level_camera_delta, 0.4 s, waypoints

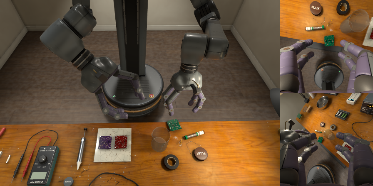R -28 449 327, 66 71 -25, -67 40 -62, 59, tips 22 -39 175, 22 39 176, -22 39 176, -22 -39 176. L 178 593 411, 1 97 -24, -98 -4 -18, 82, tips 22 51 176, 22 -50 176, -22 -50 176, -22 50 176. Camera 1473, 1 77 64, 100 -1 0

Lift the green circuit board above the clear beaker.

R522504483509500503501t500500500i500501500m500501500r500499500 L490542487517492500501t500500500i500500501m500500501r500500501
